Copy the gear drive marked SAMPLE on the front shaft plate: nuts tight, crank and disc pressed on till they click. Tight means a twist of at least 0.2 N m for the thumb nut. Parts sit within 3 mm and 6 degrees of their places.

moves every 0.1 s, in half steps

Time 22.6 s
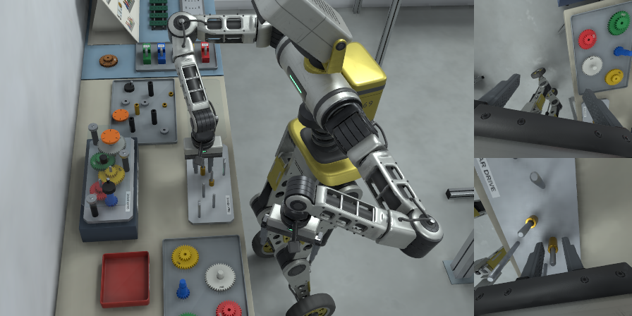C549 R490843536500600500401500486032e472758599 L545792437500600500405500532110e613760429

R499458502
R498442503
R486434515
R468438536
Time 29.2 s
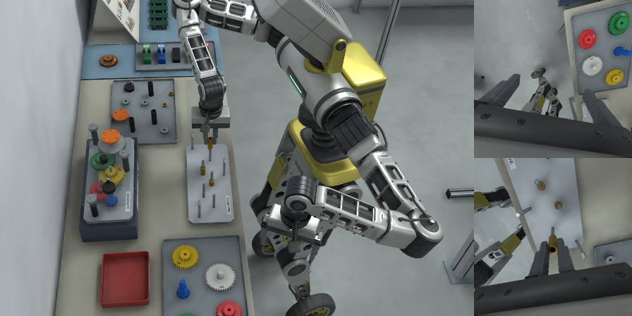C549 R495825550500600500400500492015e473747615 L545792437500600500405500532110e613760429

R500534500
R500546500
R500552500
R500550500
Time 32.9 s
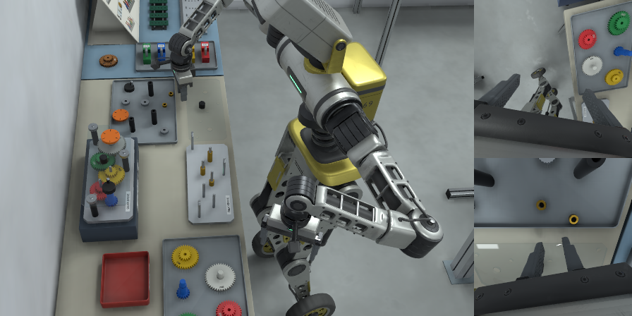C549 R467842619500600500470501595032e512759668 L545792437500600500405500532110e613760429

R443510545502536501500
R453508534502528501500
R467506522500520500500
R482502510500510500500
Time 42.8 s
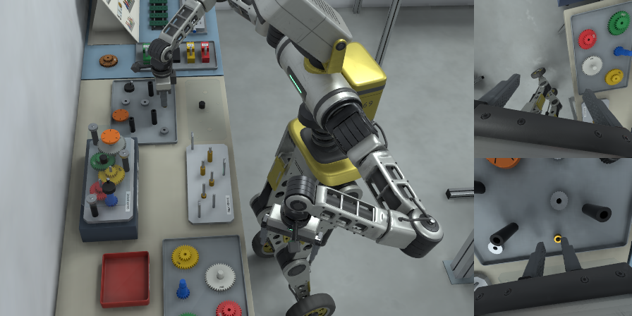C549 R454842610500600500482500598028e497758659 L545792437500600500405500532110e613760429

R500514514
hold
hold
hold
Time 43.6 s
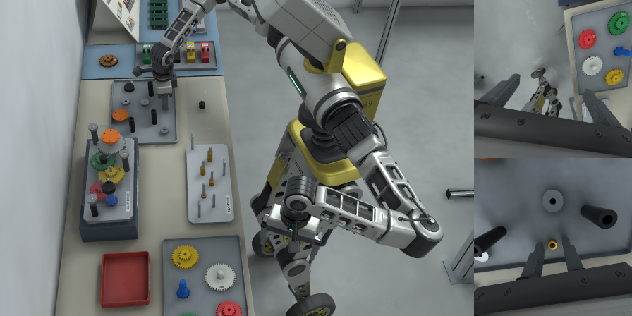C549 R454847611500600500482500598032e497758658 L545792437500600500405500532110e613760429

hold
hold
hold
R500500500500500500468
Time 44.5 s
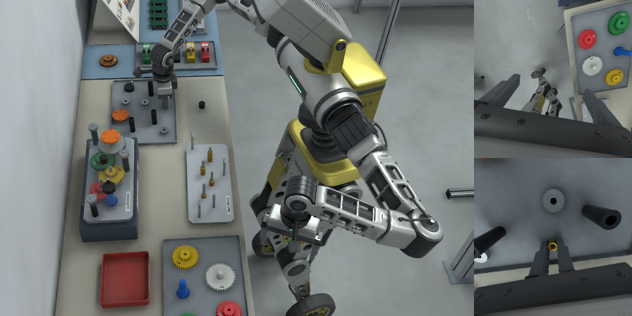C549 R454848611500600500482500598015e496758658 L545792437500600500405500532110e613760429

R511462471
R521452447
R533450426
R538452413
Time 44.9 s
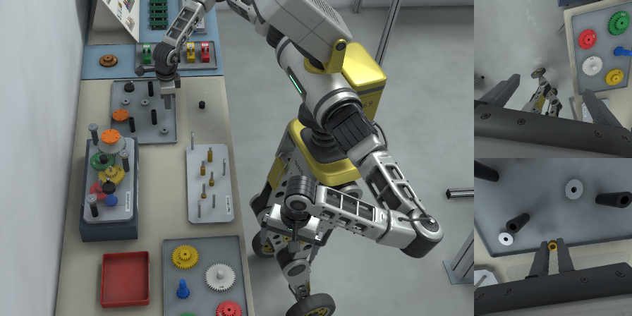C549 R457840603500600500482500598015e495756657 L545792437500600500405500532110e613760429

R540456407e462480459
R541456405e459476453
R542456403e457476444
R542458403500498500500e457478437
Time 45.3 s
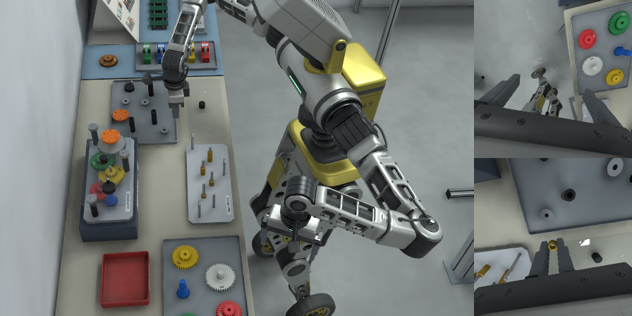C549 R467829581500600500482500598015e486752646 L545792437500600500405500532110e613761429

R542460403e457474426
R543464402
R544476400
R545494398498498499500
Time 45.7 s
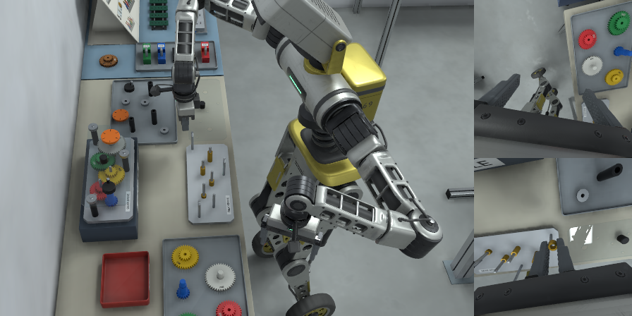C549 R475822562500600501481499598015e477747629 L545792437500600500405500532110e613761429

R546506397
R546508397
R546508397
R545510396e497504385
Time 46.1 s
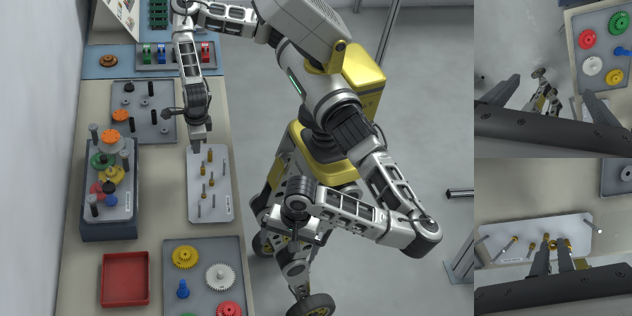C549 R486823537500600500480500598015e472748605 L545792437500600500405500532110e613761429

R543510397500498500500
R543510397
R543510402
R539508411
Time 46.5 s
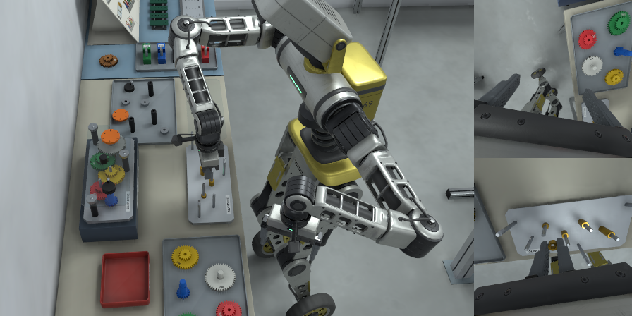C549 R495825515500600501479499598015e475751581 L545792436500600500405500532110e613760429

R531510432
R519516455497498501500
R508514476
R503508492
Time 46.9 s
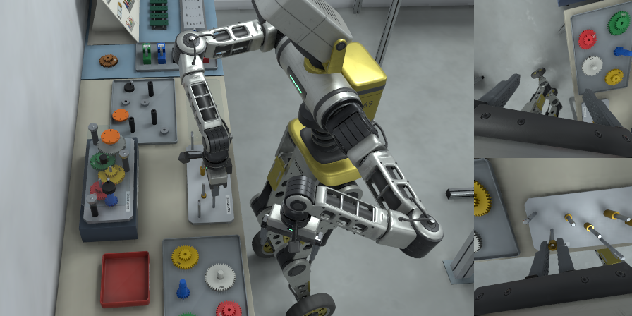C549 R500828505500600500479500598015e479754571 L545792436500600500405500532110e613760429

R501502498
hold
hold
R500506500
R499514502
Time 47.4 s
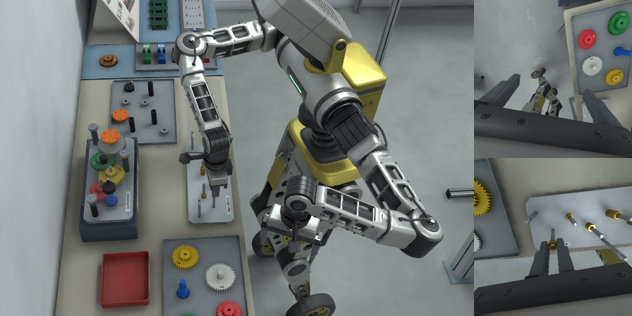C549 R500828504500600500479500598015e479754571 L545792437500600500405500532110e613760429

R499520502
R498524499
R500536500
R500546500
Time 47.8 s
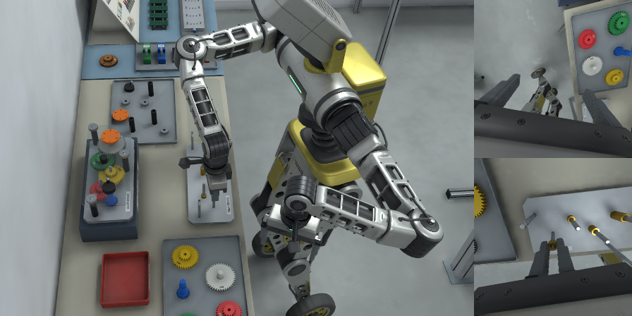C549 R500833504500600500479500598015e479757570 L545792437500600500405500532110e613760429

R500550500
R500550500
R500538500
R500526500
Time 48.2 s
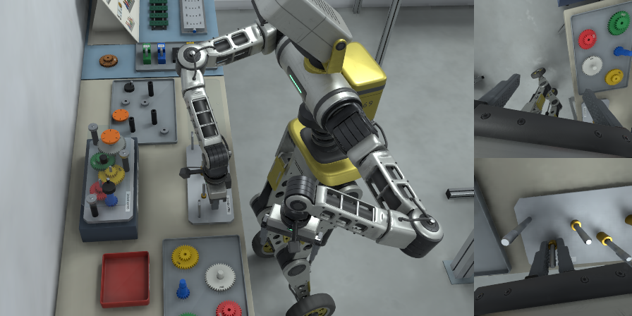C549 R500843504500600500479500598015e480763569 L545792437500600500405500532110e613760429

R500512500
hold
hold
R500500500500500500511 L486508500500500500460
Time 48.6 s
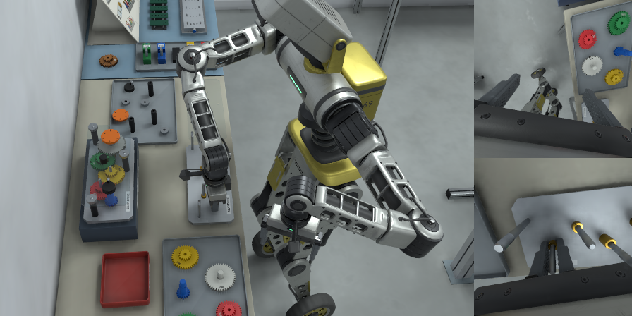C549 R500846504500600500479500598015e480764569 L545792437500600500405500532110e613760429

R500498500 L468520499500500500460
R500484500 L446532496500498500460
R499464502 L431540497500498500463
R498440506500502500500 L417548497500498500500
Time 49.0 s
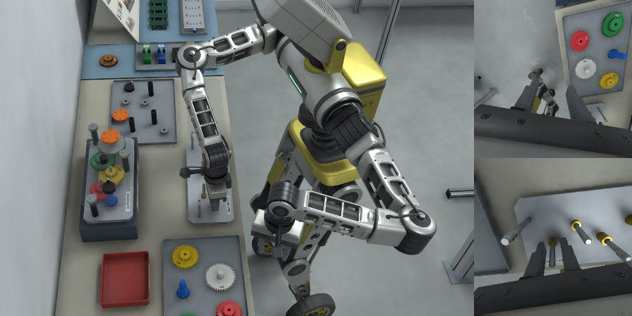C549 R500842505500600500479500598026e480762569 L535798436500600500405500531034e606752427

R496422514500506500500 L407554498e413456488
R490416534500510500500 L405556497
R486420555501516498500e480442558 L405554497499498502500
R480432580503522499500 L404552499
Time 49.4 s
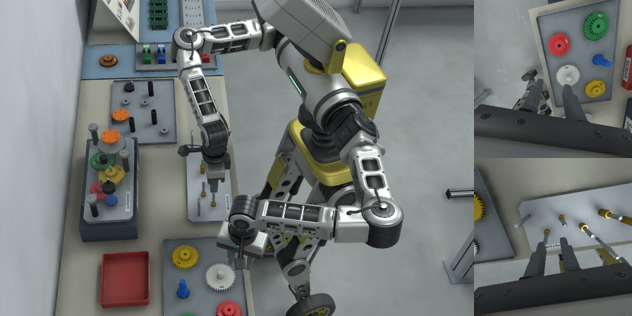C549 R499828509500600499484501599026e476751578 L518809435501600500405501530034e585744426

R479448593500526500500 L404554499499498502500
R479460598501528498500 L405556497501498503500
R478464599501528498500 L405554497501496503500
R476466601503528499500 L414548498
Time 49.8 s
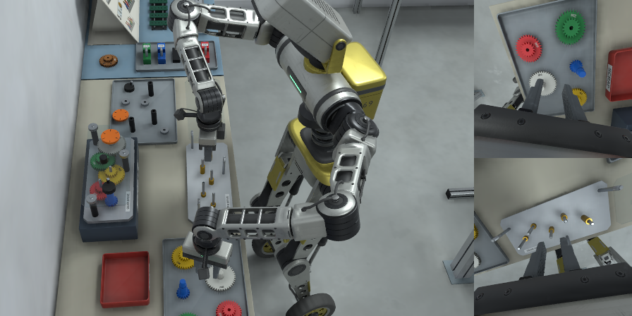C549 R494816529500600499503501600026e473744599 L498820435501600500404501529034e563745429

R476468601503530499500 L426542498
R476468601501530498500 L444530498
R476466601500528500500 L461520499
R476466601502528501500e537488613 L479510499
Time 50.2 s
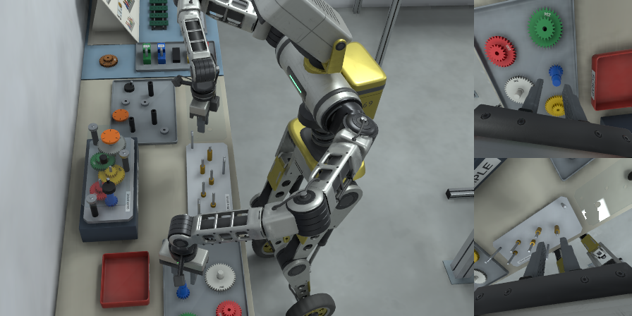C549 R489808553500600499527501596026e477741624 L483829435501600500404500528034e551750434

R476466601503528499500e548494608 Le492496502
R478466599501530498500e555504608
R475466600501530498500
R475466600503528499500
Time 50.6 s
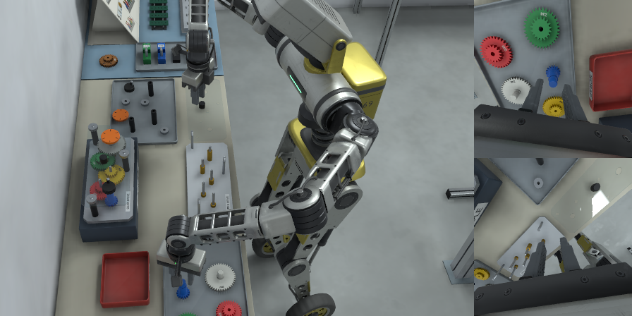C549 R484800574500600499547501588026e488742647 L482829435500600500404500528034e550750435

R476466601503528499500
R476466601502528501500
R474466602500528500500
R474466602501528498500
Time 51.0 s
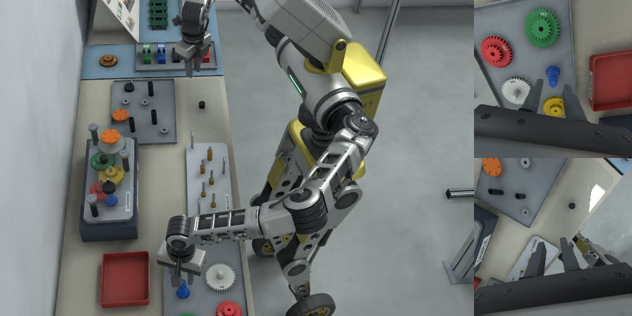C549 R479793595500600499564501577026e504749663 L482829435500600500404500528034e550750435

R476466598503530499500
R478470590503526499500
R480474580503522499500
R485480561500516500500
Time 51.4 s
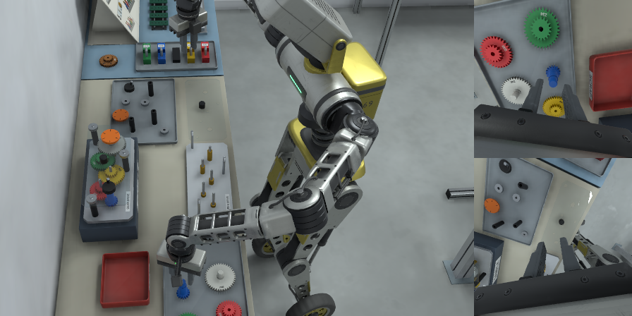C549 R475786615500600500577500564026e515755670 L482829435500600500404500528034e550750435

R489486540500512500500
R494494520
hold
hold
hold
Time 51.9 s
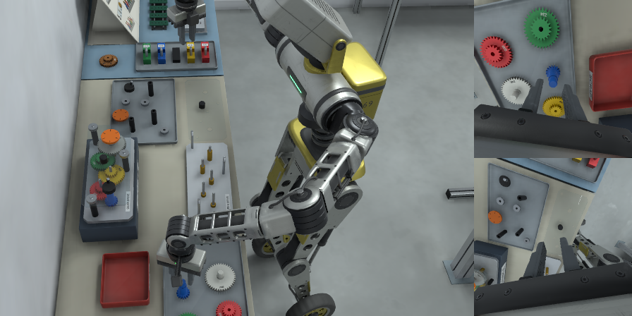C549 R473785620500600499580500560026e517757671 L482829435500600500404500528034e550750435

L500516500
L499534502
L500546500
L500546500
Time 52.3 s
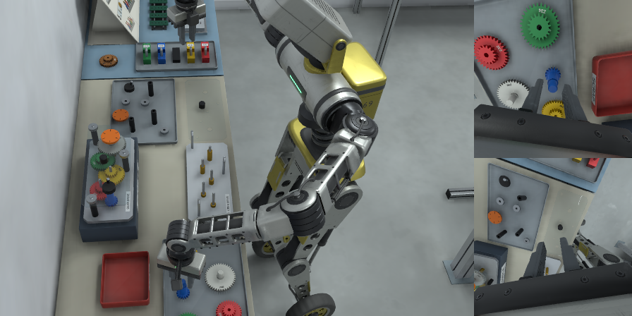C549 R473785620500600500580500560026e517757671 L482834435500600500404500528034e548753435

L502540501
L500530500
L500516500
hold
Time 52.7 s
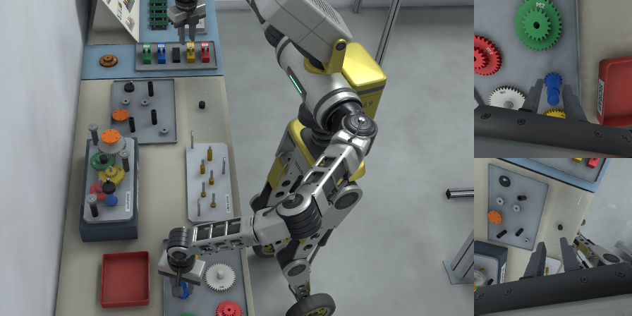C549 R473785620500600500580500560026e517757671 L482842435500600500404500528034e547756436

hold
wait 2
L500500500500500500466
hold
hold
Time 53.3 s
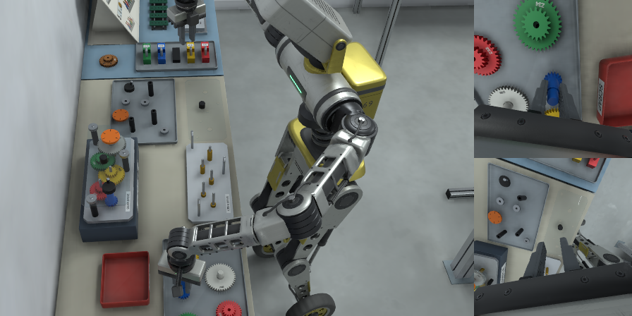C549 R473785620500600500580500560026e517757671 L482842435500600500404500528019e547756436

hold
L501492503
L503478511
L506464528500498500500
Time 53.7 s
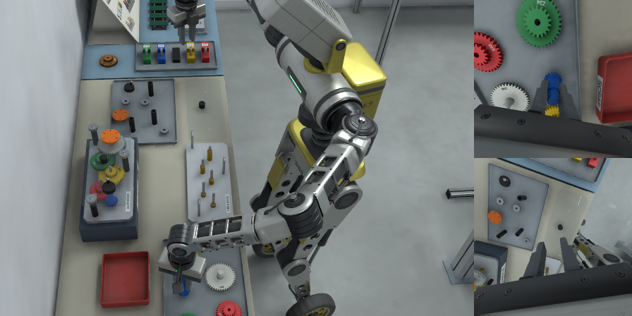C549 R473785620500600500580500560026e517757671 L482839437500600500404500528018e548755436

L512458548
L518458568
L522460585e506460502
L522462592500498500500
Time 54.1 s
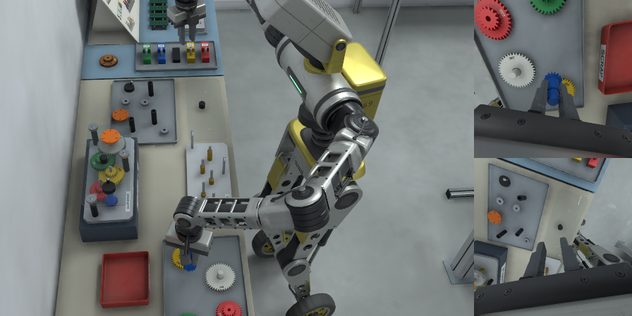C549 R473785620500600500580500560026e517757671 L486831449500600500404500527018e550747435

L522462597
L524464598
L525464596501498498500
L525464596
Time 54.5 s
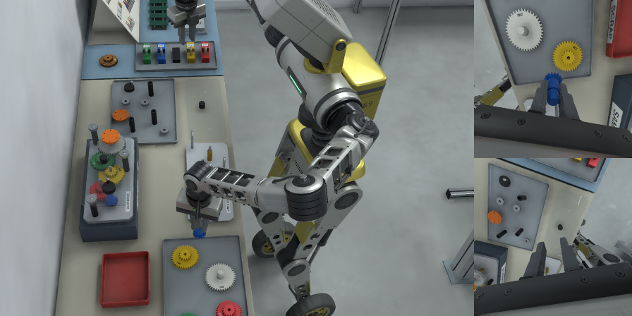C549 R473785620500600500580500560026e517757671 L491823470500600499403500525018e549741437

L524464598
L524468598
L525474596502498501500e469468535
L522490589e465478537
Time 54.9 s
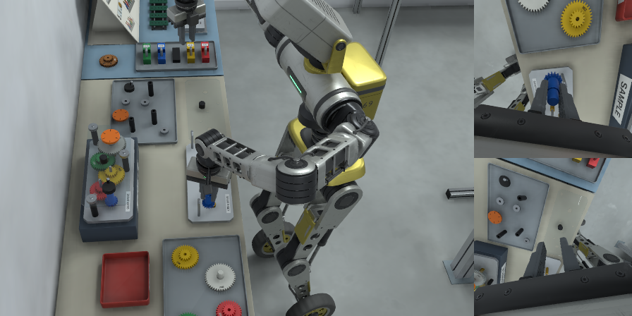C549 R473785620500600500580500560026e517757671 L497816493499600499403500524018e543735443

L519514578
L515528559501500498500
L508528536
L504520519
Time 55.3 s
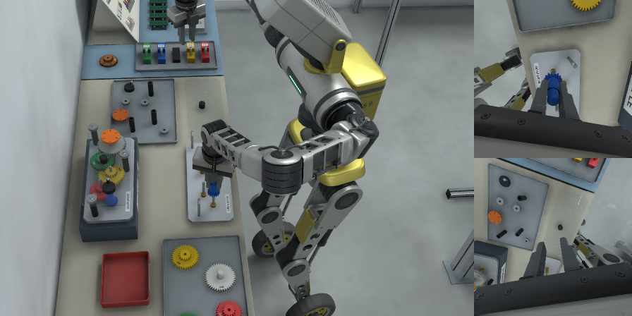C549 R473785620500600500580500560026e517757671 L500821504500600500403500524018e536735449

hold
hold
hold
L500504504
L498508511
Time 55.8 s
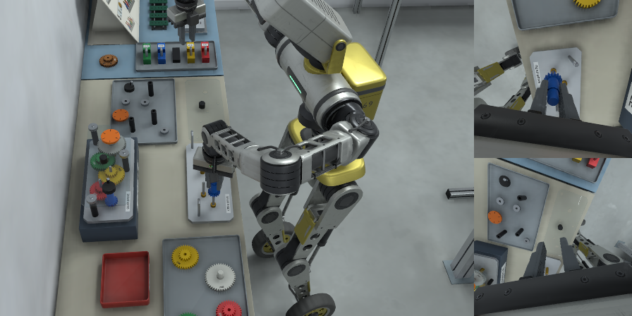C549 R473785620500600500580500560026e517757671 L500821504500600500403500524018e535736450

L497514508
L499518502
L500526500
L500536500
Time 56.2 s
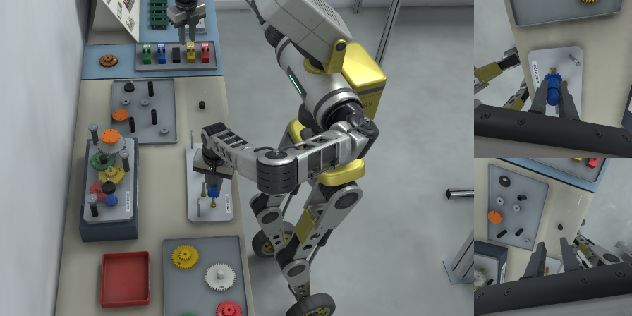C549 R474785620500600500580500560026e517757671 L499826506500600500403500524018e533738451

L500546500
L500548500
L500540500
L500528500e491510506
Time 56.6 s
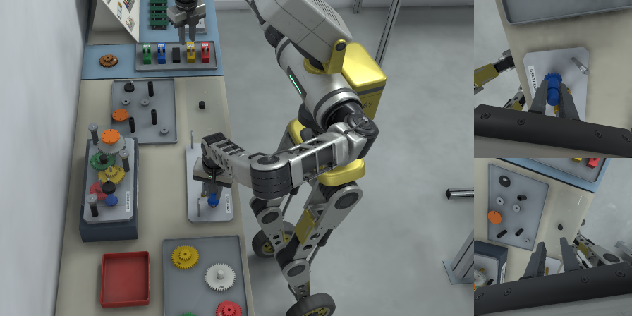C549 R473785620500600500580500560026e517757671 L499835506500600500403500524018e531744452

hold
L500504500
hold
hold
L500502500500500500532
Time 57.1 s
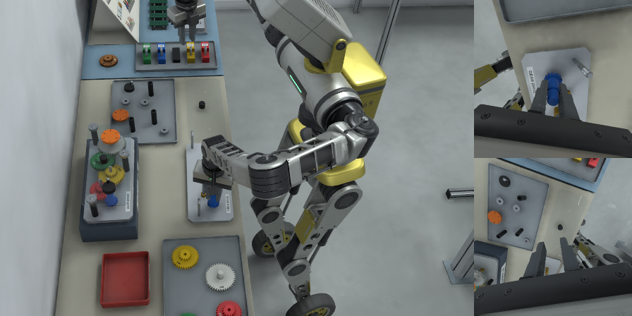C549 R474785620500600500580500560026e517757671 L499837506500600500403500524018e530744452

hold
hold
hold
L499490497
